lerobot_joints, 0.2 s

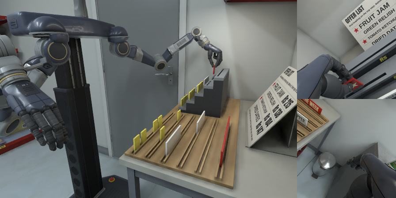R joints 105 45 -52 121 65 -101 -10, 320 -422 176, 0 0 -100, 100 0 0, 96, tips 15 -12 123, 21 106 124, 4 106 125, -13 107 122, -28 104 102. L joints 59 73 -34 60 55 -85 -19, 577 526 254, 7 0 -100, -100 0 -7, 1, tips 15 -37 125, 24 -54 126, 7 -54 126, -10 -43 56, -22 -42 51. Torso joints 616. Base. Camera 729 -638 378, -46 84 -29, 88 47 -3
{"right_j1.pos": 104.9, "right_j2.pos": 44.8, "right_j3.pos": -52.3, "right_j4.pos": 121.2, "right_j5.pos": 64.9, "right_j6.pos": -101.3, "right_j7.pos": -10.4, "right_grip.pos": 100, "right_thumb_x.pos": 15.0, "right_thumb_y.pos": -12.0, "right_thumb_z.pos": 123.1, "right_index_x.pos": 21.1, "right_index_y.pos": 105.7, "right_index_z.pos": 124.2, "right_middle_x.pos": 4.0, "right_middle_y.pos": 106.3, "right_middle_z.pos": 125.3, "right_ring_x.pos": -12.5, "right_ring_y.pos": 106.7, "right_ring_z.pos": 121.6, "right_little_x.pos": -28.1, "right_little_y.pos": 104.4, "right_little_z.pos": 102.2, "left_j1.pos": 58.5, "left_j2.pos": 73.4, "left_j3.pos": -33.8, "left_j4.pos": 60.5, "left_j5.pos": 54.6, "left_j6.pos": -84.6, "left_j7.pos": -19.0, "left_grip.pos": 1, "left_thumb_x.pos": 14.6, "left_thumb_y.pos": -37.4, "left_thumb_z.pos": 124.6, "left_index_x.pos": 24.0, "left_index_y.pos": -53.7, "left_index_z.pos": 126.0, "left_middle_x.pos": 7.0, "left_middle_y.pos": -53.8, "left_middle_z.pos": 126.0, "left_ring_x.pos": -9.9, "left_ring_y.pos": -43.3, "left_ring_z.pos": 55.5, "left_little_x.pos": -21.9, "left_little_y.pos": -42.1, "left_little_z.pos": 51.0, "t1.pos": 615.9, "forward.pos": 0.0, "left.pos": 0.0, "turn_left.pos": 0.0}

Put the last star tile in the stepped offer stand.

{"right_j1.pos": 104.8, "right_j2.pos": 44.8, "right_j3.pos": -52.3, "right_j4.pos": 121.2, "right_j5.pos": 64.9, "right_j6.pos": -101.3, "right_j7.pos": -10.5, "right_grip.pos": 100, "right_thumb_x.pos": 14.9, "right_thumb_y.pos": -12.0, "right_thumb_z.pos": 123.1, "right_index_x.pos": 21.1, "right_index_y.pos": 105.6, "right_index_z.pos": 124.3, "right_middle_x.pos": 3.9, "right_middle_y.pos": 106.3, "right_middle_z.pos": 125.3, "right_ring_x.pos": -12.6, "right_ring_y.pos": 106.7, "right_ring_z.pos": 121.6, "right_little_x.pos": -28.2, "right_little_y.pos": 104.3, "right_little_z.pos": 102.2, "left_j1.pos": 58.5, "left_j2.pos": 77.8, "left_j3.pos": -31.9, "left_j4.pos": 47.0, "left_j5.pos": 56.6, "left_j6.pos": -81.0, "left_j7.pos": -28.3, "left_grip.pos": 0, "left_thumb_x.pos": 16.5, "left_thumb_y.pos": -49.4, "left_thumb_z.pos": 120.8, "left_index_x.pos": 22.1, "left_index_y.pos": -47.5, "left_index_z.pos": 123.7, "left_middle_x.pos": 5.7, "left_middle_y.pos": -47.8, "left_middle_z.pos": 123.5, "left_ring_x.pos": -10.0, "left_ring_y.pos": -43.6, "left_ring_z.pos": 55.3, "left_little_x.pos": -21.5, "left_little_y.pos": -42.1, "left_little_z.pos": 51.0, "t1.pos": 616.1, "forward.pos": 0.0, "left.pos": 0.0, "turn_left.pos": 0.0}
